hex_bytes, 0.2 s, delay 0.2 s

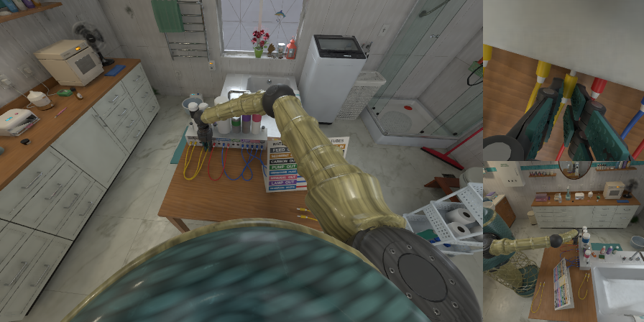R -219 811 746, -1 100 -3, 100 0 -8, 12. Base. Head -18 52. Camera 1662, 0 79 62, 100 0 0

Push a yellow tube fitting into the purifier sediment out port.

8747FC7FC800800800F06800800800800800
